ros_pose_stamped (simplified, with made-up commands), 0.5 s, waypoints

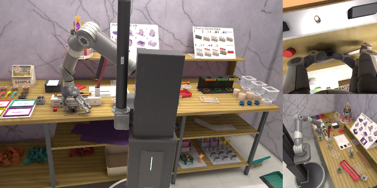R 338 478 21, -1 -9 -100, -7 -99 9, 16, tips 0 -22 158, 30 104 173, 0 17 160, -30 104 173. Base. Camera -1008 149 739, 91 -8 -40, -6 -100 7
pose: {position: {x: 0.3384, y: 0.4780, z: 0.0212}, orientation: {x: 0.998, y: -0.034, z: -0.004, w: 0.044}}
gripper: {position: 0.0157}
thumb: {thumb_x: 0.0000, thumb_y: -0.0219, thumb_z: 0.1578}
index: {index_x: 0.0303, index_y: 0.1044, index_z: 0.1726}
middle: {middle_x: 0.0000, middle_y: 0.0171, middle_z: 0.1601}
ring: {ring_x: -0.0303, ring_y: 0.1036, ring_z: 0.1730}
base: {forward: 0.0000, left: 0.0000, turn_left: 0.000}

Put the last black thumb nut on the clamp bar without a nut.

pose: {position: {x: 0.3386, y: 0.4787, z: 0.0531}, orientation: {x: 0.999, y: -0.030, z: -0.004, w: 0.044}}
gripper: {position: 0.0007}
thumb: {thumb_x: 0.0000, thumb_y: -0.0156, thumb_z: 0.1547}
index: {index_x: 0.0303, index_y: 0.1086, index_z: 0.1701}
middle: {middle_x: 0.0000, middle_y: 0.0076, middle_z: 0.1556}
ring: {ring_x: -0.0303, ring_y: 0.1082, ring_z: 0.1694}
